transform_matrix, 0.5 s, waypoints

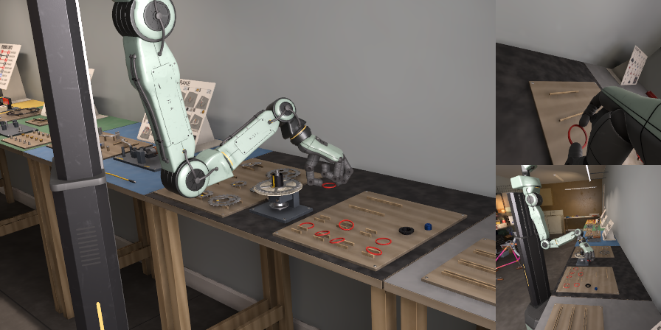R 558 115 76, 0 0 -100, 91 -42 1, 19, tips 22 29 129, 23 82 130, 8 53 78, -14 50 70. Base. Camera -66 -1510 691, 22 93 -29, 96 -26 -8
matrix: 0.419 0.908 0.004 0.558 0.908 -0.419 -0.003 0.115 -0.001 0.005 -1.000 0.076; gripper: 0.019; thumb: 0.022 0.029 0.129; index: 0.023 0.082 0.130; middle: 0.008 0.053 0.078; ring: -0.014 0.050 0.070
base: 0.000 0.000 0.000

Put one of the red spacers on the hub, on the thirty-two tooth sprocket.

matrix: 0.325 0.946 -0.003 0.488 0.946 -0.325 -0.009 0.155 -0.010 0.000 -1.000 0.138; gripper: 0.004; thumb: 0.022 0.032 0.128; index: 0.023 0.079 0.129; middle: 0.008 0.053 0.079
